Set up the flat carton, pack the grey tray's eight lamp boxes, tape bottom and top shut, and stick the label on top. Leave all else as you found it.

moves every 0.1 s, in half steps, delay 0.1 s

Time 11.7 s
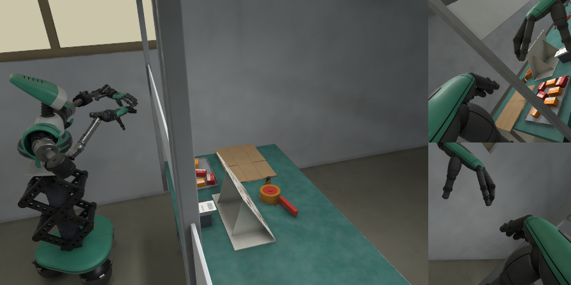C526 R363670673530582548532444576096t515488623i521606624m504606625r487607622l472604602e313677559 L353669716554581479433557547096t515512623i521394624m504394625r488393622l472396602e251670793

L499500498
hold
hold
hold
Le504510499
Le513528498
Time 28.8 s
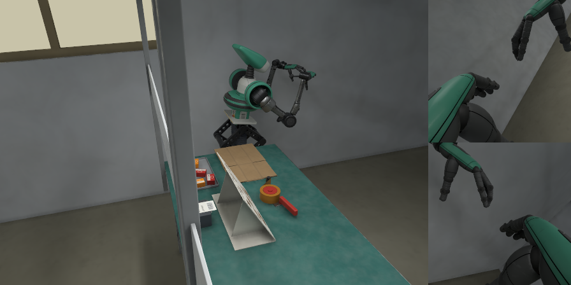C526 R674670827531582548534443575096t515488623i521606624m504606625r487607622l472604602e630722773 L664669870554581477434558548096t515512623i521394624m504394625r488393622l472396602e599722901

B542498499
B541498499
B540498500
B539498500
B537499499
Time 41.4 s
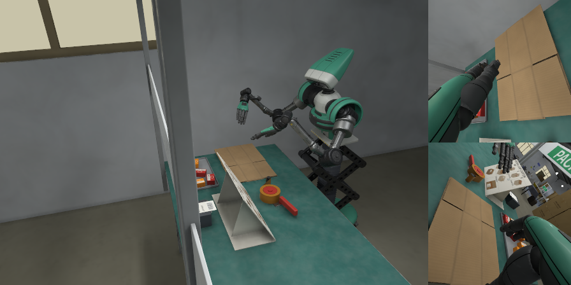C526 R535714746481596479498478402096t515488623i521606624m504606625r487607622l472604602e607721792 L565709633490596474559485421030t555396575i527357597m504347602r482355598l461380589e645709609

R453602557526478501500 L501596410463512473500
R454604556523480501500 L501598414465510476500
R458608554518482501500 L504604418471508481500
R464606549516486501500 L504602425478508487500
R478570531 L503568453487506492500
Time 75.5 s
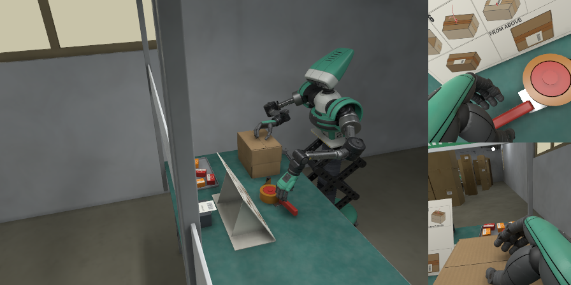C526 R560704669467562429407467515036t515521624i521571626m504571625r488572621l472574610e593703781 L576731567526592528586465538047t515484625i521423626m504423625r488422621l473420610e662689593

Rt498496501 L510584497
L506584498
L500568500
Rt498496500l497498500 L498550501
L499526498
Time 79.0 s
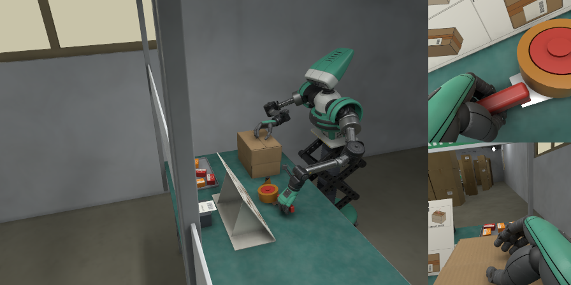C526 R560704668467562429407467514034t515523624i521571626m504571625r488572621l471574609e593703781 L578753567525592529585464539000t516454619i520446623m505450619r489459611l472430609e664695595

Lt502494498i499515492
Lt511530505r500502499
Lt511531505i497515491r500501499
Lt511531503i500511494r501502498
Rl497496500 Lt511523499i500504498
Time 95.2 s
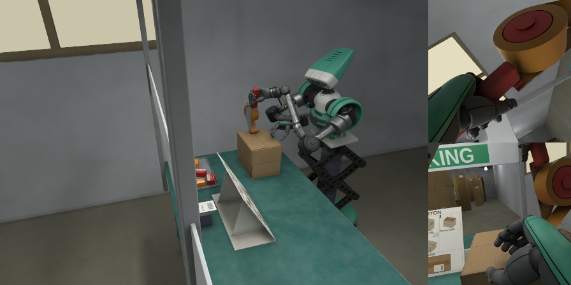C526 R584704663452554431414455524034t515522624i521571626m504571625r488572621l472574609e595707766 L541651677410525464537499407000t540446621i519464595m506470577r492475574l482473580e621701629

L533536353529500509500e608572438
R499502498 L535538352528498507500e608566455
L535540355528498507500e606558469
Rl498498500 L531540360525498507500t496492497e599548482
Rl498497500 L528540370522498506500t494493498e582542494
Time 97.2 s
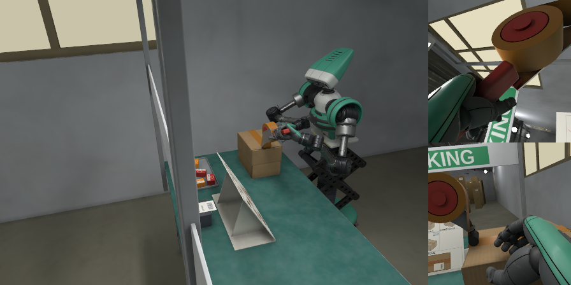C526 R585705663451554431415453524034t515522624i521571626m504571625r488572621l474575609e595708766 L562670598402516486521560423000t539444620i520464595m507471576r492475574l482473580e662730621

L507520460501504504500
L507524460504502502500
L507524465507500502500t504493496
L504532482t507492495i499504493m500499498
Rl495493500 L500538497504500499500t508492495
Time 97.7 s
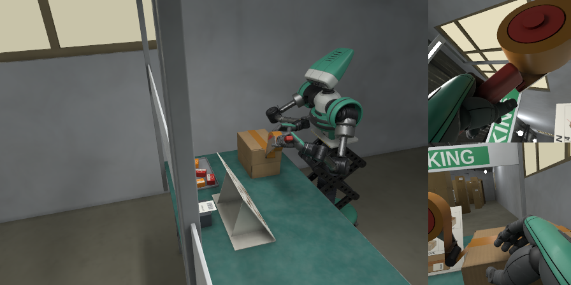C526 R585705663451554431415453524034t515522624i521571626m504571625r488572621l474575609e595708766 L564676590402512487518563424000t542446620i519466593m506470577r492474574l482472581e662731623

L497528512504500499500t506493496m500499497
L494514522508500501500t501494498r500500498
Rl494493500 L494504519517500503500t493494500i499503496
L497504510525500504500
Rl493493500 L499504506528500504500
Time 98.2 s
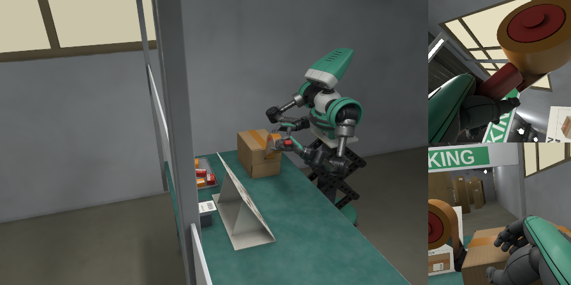C526 R585705663451554431415453524034t515522624i521571626m504571625r488572621l474574609e595708766 L563680593401512488516568428000t543449621i518467590m506470576r492474574l482473580e663734627

Rl495493500 L498506507526500505500
L498510507518500504500i499503495
L498516507t499488496i499503494
Rl496492500 L496520508i499503494
L496522508i498503494
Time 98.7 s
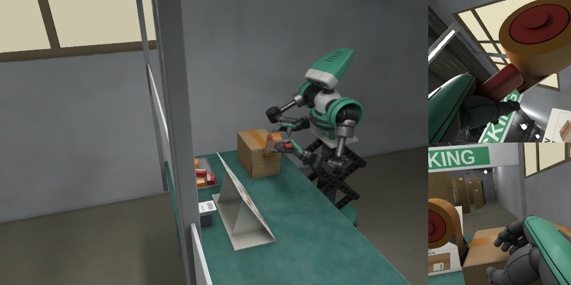C526 R585705663451554432415453524034t515522624i521571626m504571625r488572621l474574609e595708766 L563684593401509489514576436000t542453623i518468587m506470576r492474574l481472581e662737633

Rl496492500 L498516507
Rl496492500
Rl496492500
hold
Rt500497500i500502499m500503500r500503500l496494500 L497498510509500498500
Rt500492500i500508499m500508500r500508500l496500500 L495492516500496493500
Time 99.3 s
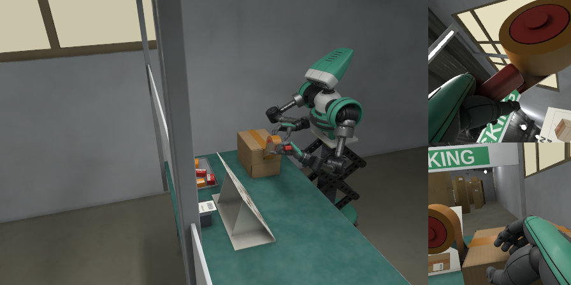C526 R585705663451554432415453524034t515522624i521571626m504571625r488572621l474574609e595708766 L563686593401509489514575436000t542452623i517468586m506470576r492474574l482472581e662738634

Rt500486500i500513500m500513500r500513500l499508501 L495486526489494486500
Rt500483500i500517500m500516500r500515500l500511500 L494482532484494482500
R498500504500498497500t500482500i500518500m500518500r500517500l503517495 L497480530483494480500
R487470527511496494500t500483500i500518500m500518500r500518500l502513495 L497478527480492480500i498503494
R474442552525492494500t500484498i500516499m500517500r500516500l500515494e477458547 L500476517480492480500i498504493
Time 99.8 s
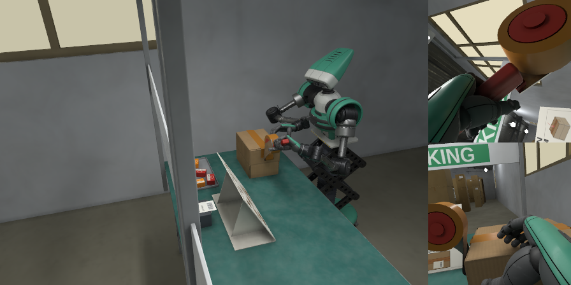C526 R584705665453557433414454521083t515498625i521597626m504596625r488596622l477592606e594707768 L562683599404522481529559425000t542451622i517467586m506470576r492474574l482472580e667735626

R461442576537488493500l497510497e475444573 L510472480491496484500i498504492
R453460587544486490500r500506500l496506498e482442590 L520474443505496486500
R449474592548484487500r500502500l498502500e494444599 L523498433519492479500t498490497
R451478591548480487500t500499500l498502499e504446599 L520528450528486467500
R452482590544474485500l499501500e514450597 L518548467532482459500
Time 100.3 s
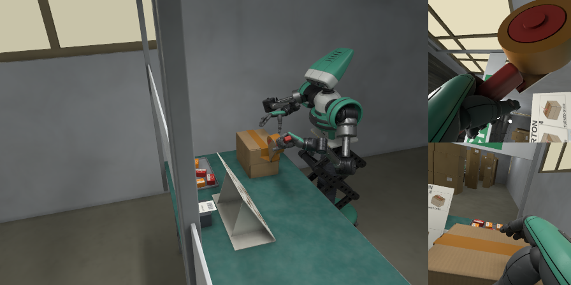C526 R574696684465580451409459496096t515488623i521604625m504606625r487607622l473602603e591696785 L565681590410537477541555427000t542451622i517467584m506470575r492474574l482473580e669729618

R453486587540470483500l499502499 L517552475531480457500
R453490582536466481500 L515552477530480456500
R456494575532462479500 L514554475530478456500
R459498570526460478500 L513552473531476457500
R460502567521458477500 L513552473529476459500
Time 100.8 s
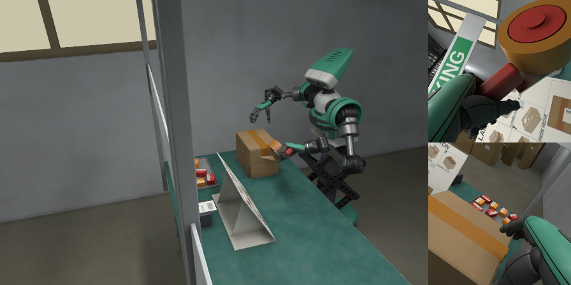C526 R561694708494597475412483455096t515488623i521604625m504606625r488607622l472605602e597685809 L570698582439575476575547454000t542451622i517467584m506470575r492474574l482473580e675723610

R462506563513454478500 L514552475529476459500
R464508559506452478500 L512552476526474458500
R466514552500452480500 L511552474526474458500
R468516548496452481500 L511552474527472460500
R472522543490450483500 L513554473526470461500
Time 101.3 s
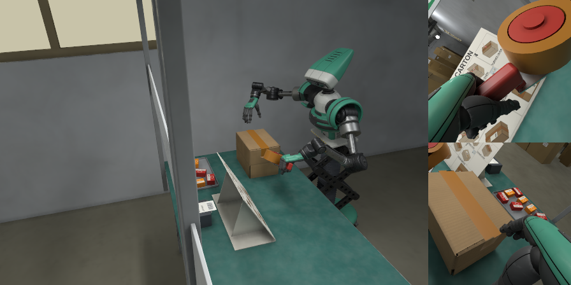C526 R553696723520596483436500423096t515488623i521604625m504606625r488607622l472605602e600685814 L574714576475596485596522482000t542451622i517467584m506470575r492474574l482473580e674716604

R474526539485452486500 L511554474524470462500
R475528536477454489500 L511552474524470462500
R478532534473456490500 L513554473524468462500
R481536529468460494500 L513558473523466463500
R482540523463462497500 L513568473521468465500
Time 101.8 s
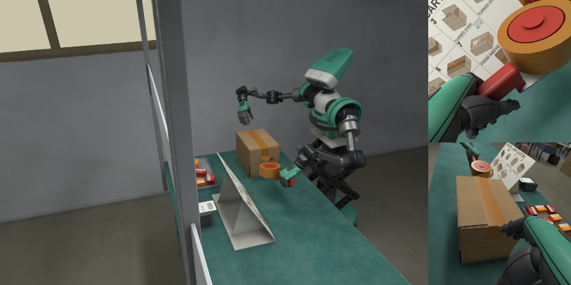C526 R548703731537590477468489406096t515488623i521604625m504606625r488607622l472605602e600691811 L578728570509600501599491509000t542451622i517467584m506470575r492474574l482473580e670710600

R484544519460466500500 L509588481517476475500
R488550514458472504500e499534476 L504604489509486486500
R493552510454478509500 L504592495
R495556506452482513500 L503562500
R497560502452488516500 L501526502
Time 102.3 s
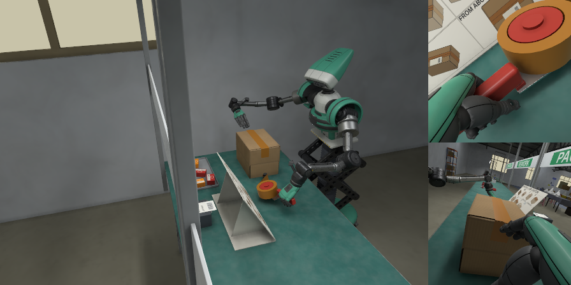C526 R545715734543578455493453412096t515488623i521604625m504606625r488607622l472605602e599700804 L580750566525596512594473522000t542450622i517467584m506470575r492474573l482473580e664711602

R499564496453494520500 L501506502502500503500
R502568489454500522500 L500496500
R504570485453504524500
R507572482455508526500 L500496500501500504500
R507568482459510525500
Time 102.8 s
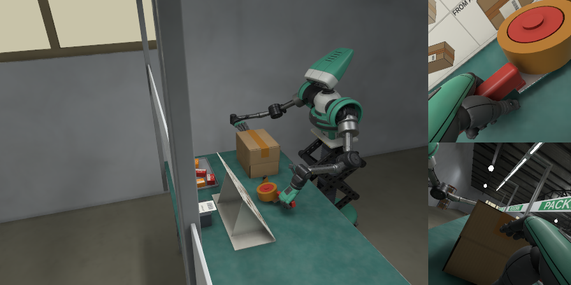C526 R544731730530560426507421439096t515488623i521604625m504606625r488607622l472605602e604713797 L580753566524596512594473522000t542450622i517467584m506470575r492474573l482473580e665712603

R504544489475506516500
R502516496490502507500
hold
hold
L501496502504500505500
hold
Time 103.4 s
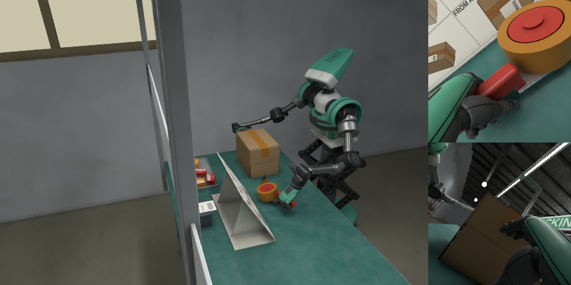C526 R545738728522550416513413452096t515488623i521604625m504606625r488607622l472605602e606719792 L580753566524596511594474522000t542450622i517467584m506470575r492474573l482473580e665713603

R501498502
R501496502
hold
hold
hold
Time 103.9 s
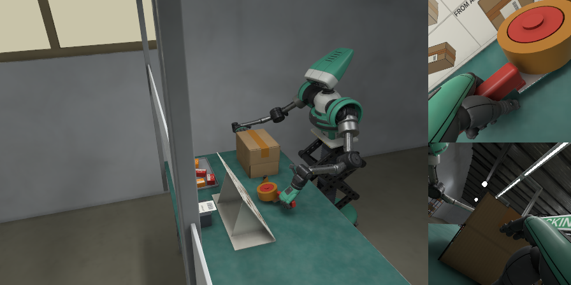C526 R545738728522550416513413452096t515488623i521604625m504606625r488607622l472605602e606719792 L580753566523597512594475522000t542450622i517467584m506470575r492474573l482473580e666713603

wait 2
Lt498491497
L500498500500500500500t499496499i499502497m500499499l501500499
L500496500t500501500i500499500m500499500r500499500l499500500
hold
Lt500501500i500499500m500499500r500499501l500499501
Lt500503500i500499500m500498500r499498501l499499501
Lt497506501i501498507m500496507r499497506l498495506
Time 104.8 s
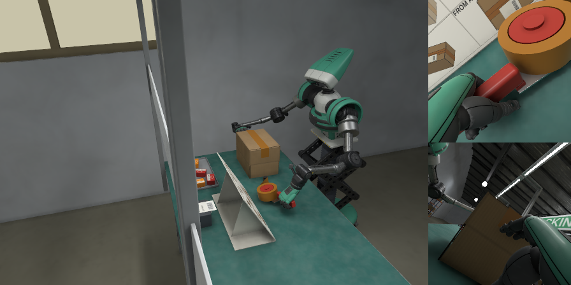C526 R545738728522550416513413452096t515488623i521604625m504606625r488607622l472605602e606719792 L580753566524597511594474522000t542451622i518465586m506470577r492474575l480472581e665713603

Lt492517501i504480529m499482530r497481531l495475522
Lt487522502i504453537m498462542r496461541l495461525
Lt483526502i503440527m499437538r495443536l494453519
Lt486526501i497440505m499455519r498458517l496466508
Lt487520500i498465500m499474505r500477505l499473500
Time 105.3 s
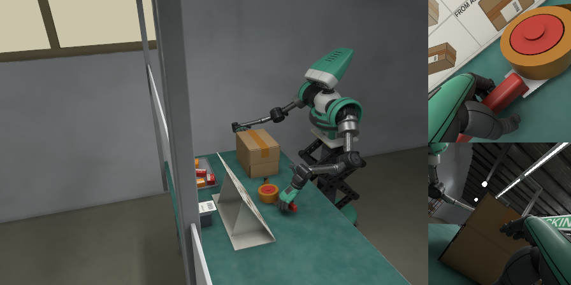C526 R545738728522550416513413452096t515488623i521604625m504606625r488607622l472605602e606719792 L580751566522597512594476522041t527477625i522420624m505422624r487427620l472428609e665712603

Lt491513500i497478498r501490501l501488500
Li499489497r501496500l501496500
Lt497502500i499495498m500496501r500499500l501501500
Li501502501m500494502
Li502504502m500492502
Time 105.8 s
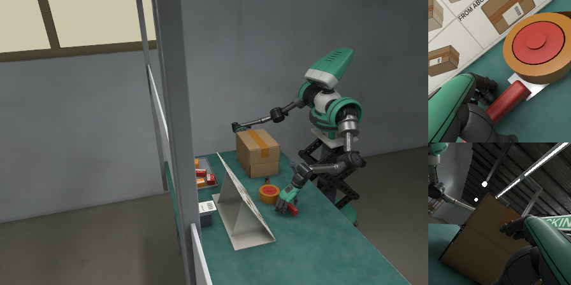C526 R545738728522550416513413452096t515488623i521604625m504606625r488607622l472605602e606719792 L580751566521597511595477522078t516494625i519389622m504412624r488413622l473412610e666713603

Li502507503m500492502l499496499
L501512502i501508503m499491502l499497499
Li501508502m499490501l499496499
L503512500i501507501m499489501l500499500
L503512500i500509501m500488501
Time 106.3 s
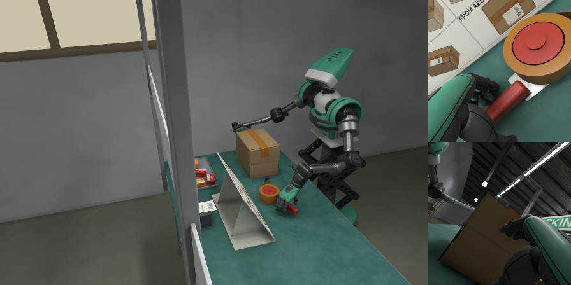C526 R545738728522550416513413452096t515488623i521604625m504606625r488607622l472605602e606719792 L580750566521597511595477523075t515493625i521396625m504411625r487413622l472411609e666713603

L503512500i500508501
L503502500i500506501m500489501
L501486502i500501500m500489500
L500456500i500498500
L500424500i499499500m500502500
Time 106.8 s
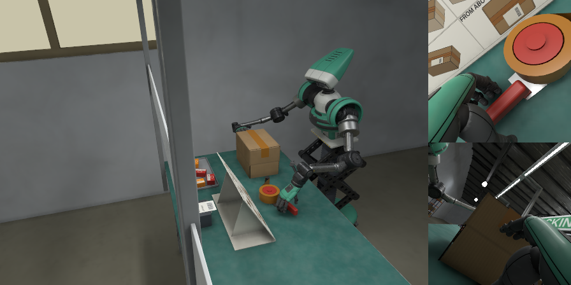C526 R545738728522550416513413452096t515488623i521604625m504606625r488607622l472605602e606719792 L580748567522597512594476522076t515493625i522404626m504400626r487413622l473411609e665711602

L501428502i500501500m500509500
L501464502i500503500m500511500
Li500504500m500509499
Li500504500m500506500
L500500500i500504500m500503500
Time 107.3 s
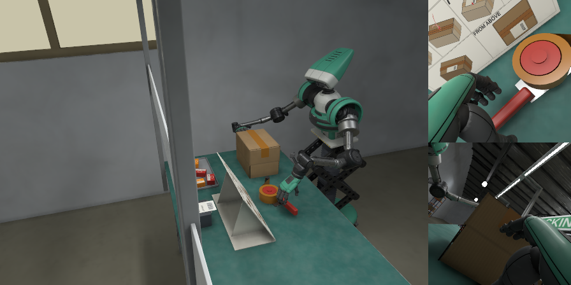C526 R545738728522550416513413452096t515488623i521604625m504606625r488607622l472605602e606719792 L580737567523597512594475522070t515493625i521407626m504411625r487413622l473411609e664708601

Li500504500
Li500504500
L503500500i500503500
R500500500 L503500500i500502500
hold
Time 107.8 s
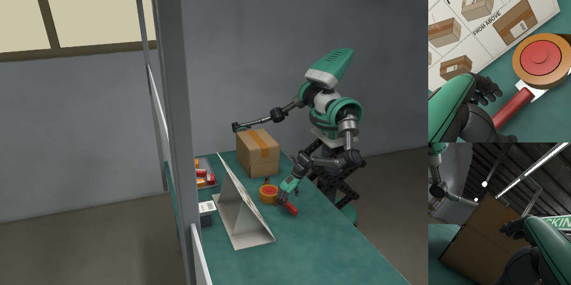C526 R545738728522550416513413452096t515488623i521604625m504606625r488607622l472605602e606719792 L580737567523597512594475522066t515493625i521412625m504413626r487413622l473411609e664708600

hold
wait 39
L497468517504510509500t500505500i500495500m500495500r500494500l500495498
L498440534511522519500t500511500i500490500m500489500r500489500l500491496
L497442547515530527500t500516499i500486500m500485500r500488500l500490496
L498466554518534531500t500515498i500489499m500485499r500488500l499489495
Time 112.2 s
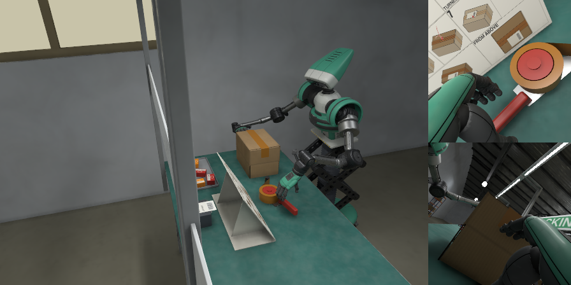C526 R545738728522550416513413452096t515488623i521604625m504606625r488607622l472605602e606719792 L580730571516598514598483512080t515501625i521406626m504405626r487405622l473405607e666709600

L496482558519538533500i500493499e508538521
L496486558519538533500i500496499m500496500r500493500
L493490558519538533500t500501500
L494494556519538533500
L494498556519538533500
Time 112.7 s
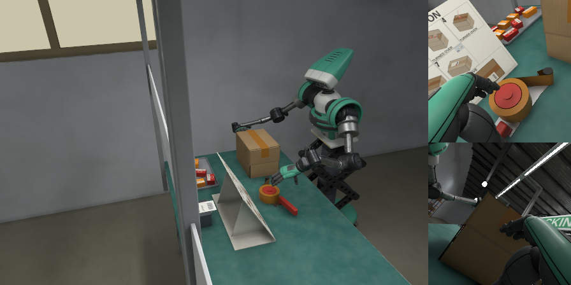C526 R545738728522550416513413452096t515488623i521604625m504606625r488607622l472605602e606720792 L578725586494596528597513478096t515513623i521396625m504394625r487393622l472397603e667718606

L494502556519536533500
L494506556519536533500
L493510558519538533500
L493514558519538533500
L493518558519538533500
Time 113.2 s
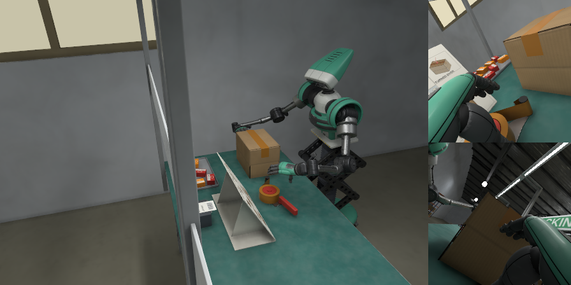C526 R545738728522550416513413452096t515488623i521604625m504606625r488607622l472605602e606720792 L575726602479585548576545453096t515512623i521396625m504394626r487393622l472397603e663725614

L492522556518538534500
L492524556517538533500
L491528559518536531500
L491530559518536531500e470494513
L491536559518538534500e468484501
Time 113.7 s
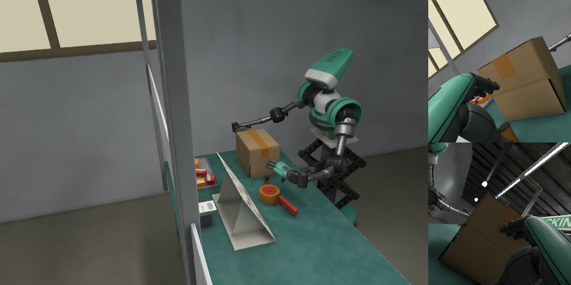C526 R545738728522550416513413452096t515488623i521604625m504606625r488607622l472605602e606720792 L573731615475571566544569443096t515512623i521396625m504394626r487393622l472397603e656727619

L492536550515536531500e465478496
L495524531511522519500e473486500
L498508511
hold
hold
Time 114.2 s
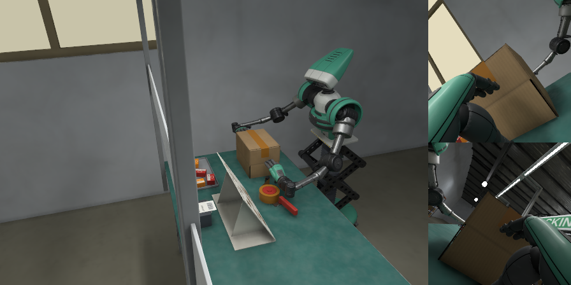C526 R544738728522550416513413452096t515488623i521604625m504606625r488607622l472605602e606719792 L572737626479557579515582445096t515512623i521396625m504394626r487393622l472397603e649724620

L500498500
hold
hold
R500500500 L499500498
hold
hold
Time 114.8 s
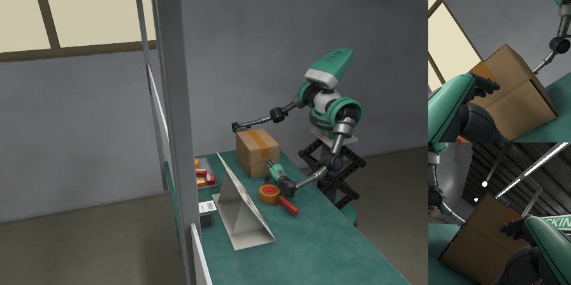C526 R544738728522550416513413452096t515488623i521604625m504606625r488607622l472605602e606719792 L572737626479557579515582445096t515512623i521396625m504394626r487393622l472397603e649724620

hold
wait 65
R504492475517502503500e505496521 L484490512492504499500
R507484452530506507500 L469480523486506498500
R510486453525504507500 L471480529489504498500
R508494467510502503500 L486492528
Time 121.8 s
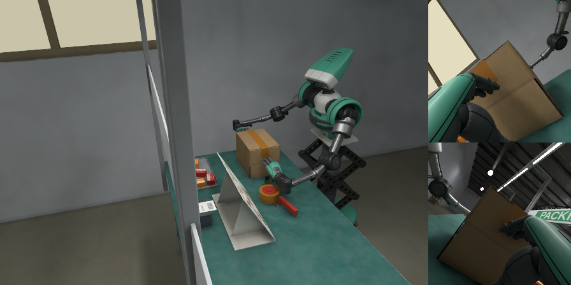C526 R545737721519562424515422440096t515488623i521604625m504606625r488607622l472605602e607719796 L567735629482563576514578439096t515512623i521396625m504394626r487393622l472397603e646722620

R505498479 L495500521
R502498486 L497502512500500500500
L497502510m500498500
Li500497499m500497500
Rm500505500 Lm500496500
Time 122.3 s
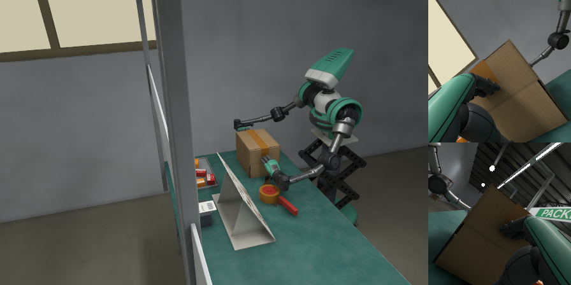C526 R546736719518562423514421440096t515488623i521604625m504603625r488605622l472605602e608719796 L567734631482562576514579440096t515512623i521397625m504397626r487393622l472397603e646723621

Ri500502499r500502499 Li500496498m500495499
Rm500506500 Li500495498
Ri500503499m500507500 Lm500494499
Ri500503499r500502499 Li500494498
Rm500508500 Li500493498m501493500
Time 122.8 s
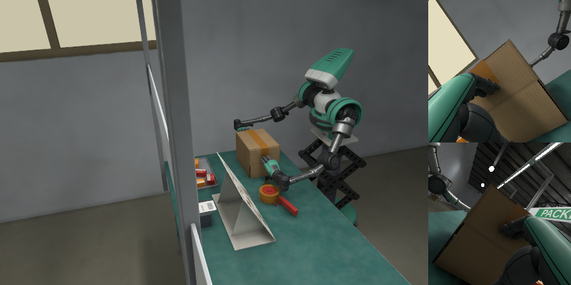C526 R546736719518562423514421440096t515488623i521604625m504603625r488607621l472605602e608720796 L567734631482562576514579440096t515512623i521397625m504396625r487393622l472397603e646723621

Rm500509500r500501500 Lm501493499
Ri500502499r500500501 Lm500493499
R506492491505498494500m500510499 L500492507500500493500i499494497m500492499
R508478491507498485500i500502499m500511499 L502478509503500483500
R511466492506498478500r500499500 L504466509505500476500i499493497
R514462492505498474500m500512498 L506462511505502474500m500491499
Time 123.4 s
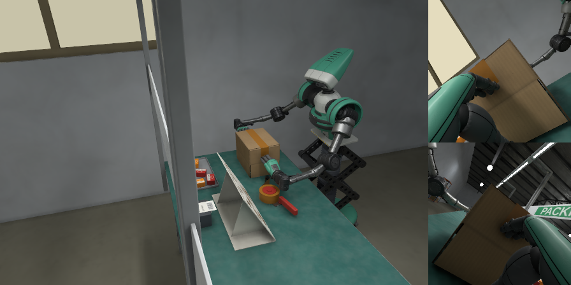C526 R546734719521562424510421439096t515488623i521605624m504603626r487607622l472605602e608719796 L567732631485561577518579441096t515512623i521395624m504396625r487393622l472397603e646723621

R515460494506498471500m500513498 L508462511507502472500
R515462494506498468500m500514497 L508462511509500468500m500491499
R517466493508498464500m500515497 L511468512510500463500m500491499
R520472493507498460500i501501500e502490516 L514474512512500459500i500495498m500490499
R522478493508500454500i501500500m500515497 L515480514514500455500i501496498
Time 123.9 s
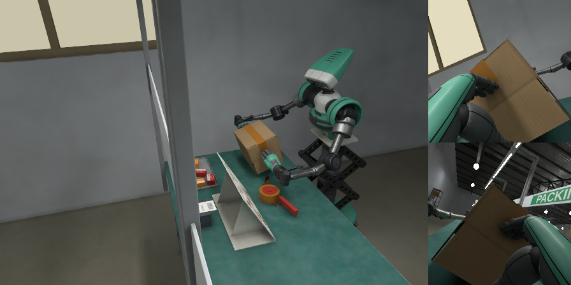C526 R550724720539555426486425436096t515488623i521607624m504604626r488606622l472605602e608717801 L570722632502556583542575449096t515512623i520393624m504395625r487393622l472397603e648723620

R525482494509500451500i500499501m500515497 L518484514514500452500
R526486495510500446500 L522488516515500447500i501498499
R529490496510500440500m500515497 L522492516518498440500i501499500m499490499e537514493
R531490495513500433500 L523492518518498434500i500501501
R532488493513500430500 L525488517519498431500i500502501
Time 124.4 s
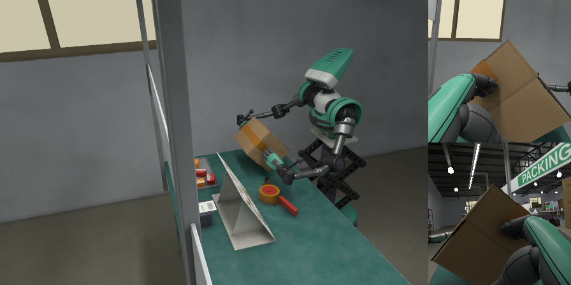C526 R555720721559537428451445432096t515488623i521606624m504608625r488606622l472605602e613717807 L576718634520536591574555462096t515512623i522389622m504395625r487393622l472397603e656726619

R532484493514502428500 L525484517519498429500i500504501
R531482495516502424500 L523482518520498426500i500503501m500489498
R528480494516500421500m501510499 L522480516520498423500m500488498
R525478494516498421500m501508499e516490525 L519478516520500423500
R521486492517496423500m501506500e512492516 L513486515520502423500
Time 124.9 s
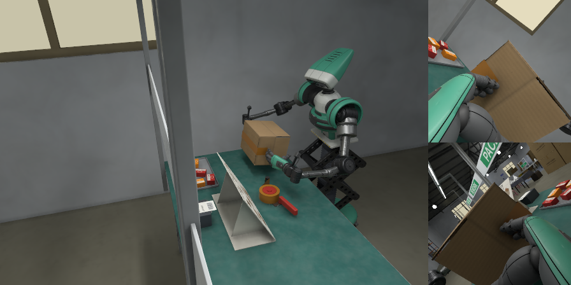C526 R561714722568502426427496432096t515488623i521606624m504612624r488606622l472605602e619714817 L582712636527503596596504473096t515512623i521394624m504393625r487393622l472397603e669727615

R516496491517496423500m501504500 L510500513520504423500
R512506489516494424500m501503500 L504508512521506425500m500492499
R507510490514492425500m500503500 L501512512521506427500m501494499e513480478
R504508489513492430500m500503500 L497510510521506430500m501496500
R502506489513494433500 L497508510521504435500
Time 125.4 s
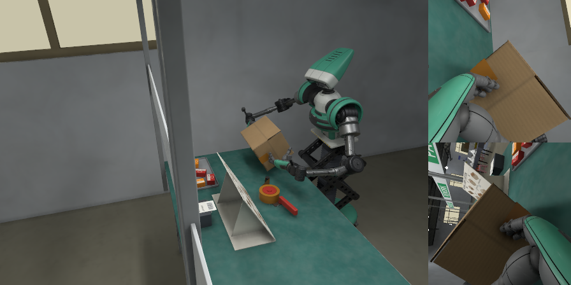C526 R562714722558471424442552437096t515488623i521606624m504607625r488606622l472605602e619710821 L582712636517472594580448470096t515512623i521394624m503389624r487393622l472397603e675722609

R499506488511496437500 L493508508520504440500m501498501
R496510488510496443500e490506487 L493510508518504444500m501499501
R496512488508496447500 L490514507518504450500
R496516488507496452500 L490516507517504455500m501498500
R496518488504496458500 L490518507515502459500m501497500
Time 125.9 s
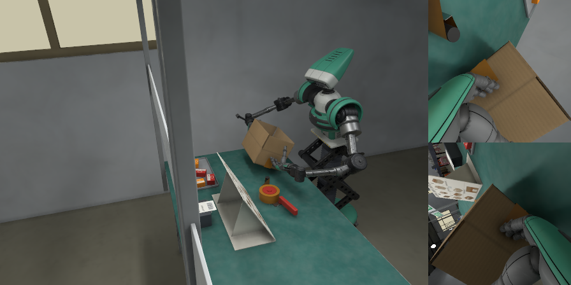C526 R560716721540457419473579444096t515488623i521606624m504606625r488606622l472605602e618709821 L580714636500457590549421462096t515512623i521394624m504392625r487393622l472397603e675719606

R495518486504496462500 L490518507513502463500m501497500
R496516488502498466500 L490518507512502469500
R496512488503498470500 L490514507513500473500
R497512490501498472500m499507499 L492512506511500474500
R496508488501498474500 L492510506511500477500m500494500
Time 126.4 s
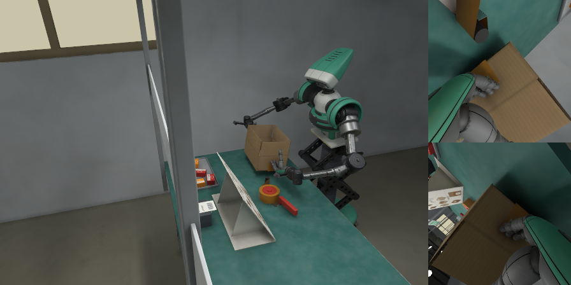C526 R556721720525452416502587451096t515488623i521606624m505606625r488606622l472605602e615709818 L576720635484452586520413455096t515512623i521394624m504395625r487393622l472397603e672717605

R499506488499498481500 L493506508510500483500
L496502508m500493500
hold
Lm500492499
Rm499505500 Lm500491499
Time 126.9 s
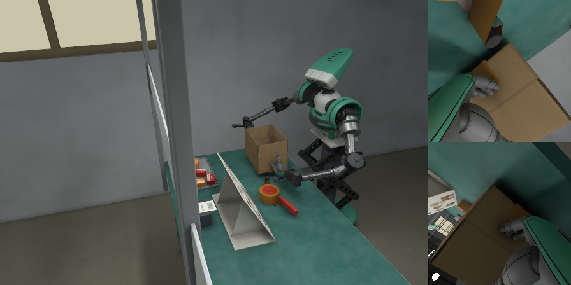C526 R555723720521452415511588453096t515488623i521606624m504608625r488606622l472605602e615709817 L575721635480452585511412453096t515512623i521394624m504396626r487393622l472397603e671717605

hold
hold
hold
Rm500505500 Lm500492499
Lm500492499
